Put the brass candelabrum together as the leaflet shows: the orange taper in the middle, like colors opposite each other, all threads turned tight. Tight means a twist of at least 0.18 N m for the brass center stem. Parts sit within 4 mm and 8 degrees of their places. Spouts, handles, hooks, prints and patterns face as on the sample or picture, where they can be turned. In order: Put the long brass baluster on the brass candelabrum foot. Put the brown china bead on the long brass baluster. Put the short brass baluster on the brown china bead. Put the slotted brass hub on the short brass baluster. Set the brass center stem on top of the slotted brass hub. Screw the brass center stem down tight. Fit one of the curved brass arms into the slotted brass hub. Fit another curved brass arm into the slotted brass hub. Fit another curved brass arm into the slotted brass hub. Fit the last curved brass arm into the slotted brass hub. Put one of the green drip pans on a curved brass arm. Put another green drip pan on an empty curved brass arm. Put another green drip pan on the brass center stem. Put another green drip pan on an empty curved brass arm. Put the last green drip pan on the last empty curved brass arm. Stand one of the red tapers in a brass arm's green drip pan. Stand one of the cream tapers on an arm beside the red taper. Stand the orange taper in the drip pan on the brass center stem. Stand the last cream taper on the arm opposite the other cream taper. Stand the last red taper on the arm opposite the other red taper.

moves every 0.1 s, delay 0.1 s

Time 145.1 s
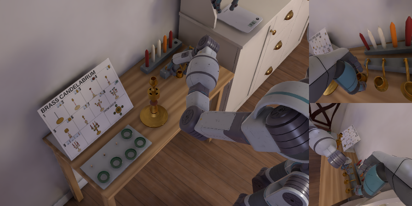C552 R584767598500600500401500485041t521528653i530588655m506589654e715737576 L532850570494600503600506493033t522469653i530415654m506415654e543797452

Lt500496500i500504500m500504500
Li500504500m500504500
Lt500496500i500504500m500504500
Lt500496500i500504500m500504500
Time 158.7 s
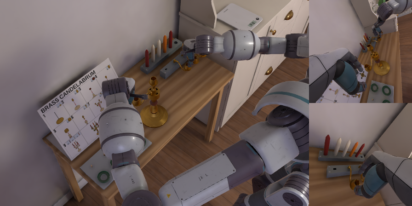C552 R543838582495600504481495598042t521527653i530589655m506590654e667792558 L473792473500600500498500400037t521471653i530414654m506413654e494741337

hold
R501505502500500499500
R501512504501500498500
R500518503
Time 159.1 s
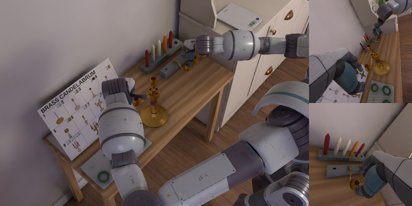C552 R543840583496600504481495598042t521527653i530589655m506590654e667792558 L473792473500600500498500400037t521471653i530414654m506413654e494741337

R499520502
R499518501
R500513501
R501507500
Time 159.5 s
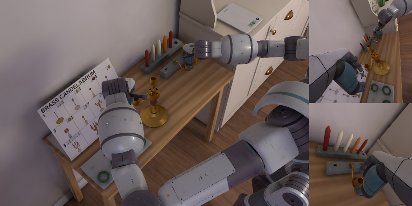C552 R543848584497600505481495598042t521527653i530589655m506590654e666794556 L473792473500600500498500400037t521471653i530414654m506413654e494741337

hold
R500500500
hold
Rt500502500i500498500m500498500
Rt500505500i500495500m500495500
Rt500505500i500495500
